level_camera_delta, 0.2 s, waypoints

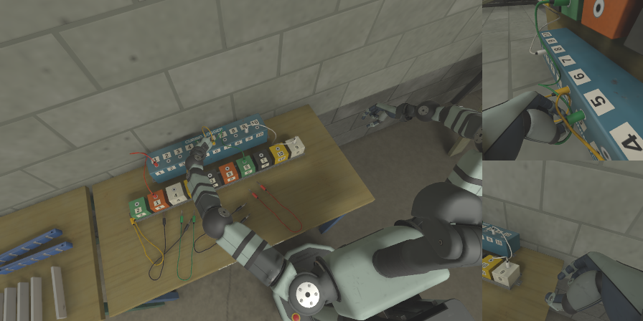R 442 841 596, -56 82 -14, -24 1 97, 15, tips 13 20 104, 12 59 106, 6 36 62, -8 34 55. L -246 970 593, -51 64 57, -74 0 -67, 0, tips 9 -39 102, 15 -49 104, 6 -38 53, -8 -35 48. Base. Camera 1915, -6 89 46, 100 6 0

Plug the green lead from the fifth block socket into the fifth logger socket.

R501499498500500500499t500499500i500500500m500500500r500500500 L504493499500501500501t506487494i501512495m500501501r500499499 B500500500
